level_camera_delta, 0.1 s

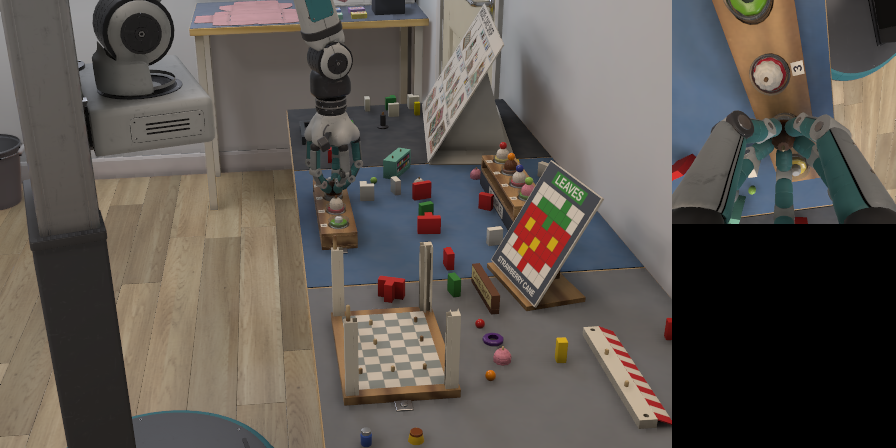R -22 691 1685, 0 100 0, -46 0 89, 20, tips 0 -18 146, 16 -6 147, 11 13 147, -11 15 146, -18 -5 147. Base. Camera 756, -1 42 91, 100 3 0

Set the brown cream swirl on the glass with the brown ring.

R499497500500500500486t500503499i493503497m495495497r504495497l507502497 B500500500
